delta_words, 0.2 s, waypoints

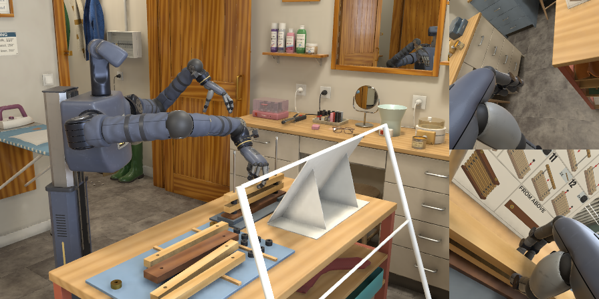R 116 585 1683, -9 99 -11, 77 0 -64, 23, tips 15 27 124, 23 65 126, 6 65 125, -11 43 56, -22 42 51. L -32 409 2193, 0 100 0, -99 0 14, 96, tips 15 12 123, 21 -106 124, 4 -106 125, -13 -107 122, -28 -104 102. Base. Camera 687, 0 26 97, 100 0 0

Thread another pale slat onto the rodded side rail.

R right 0 tipaway 0 open 1t500498500i500502500m500501500r500500500l500500500 L left 1 B500500500
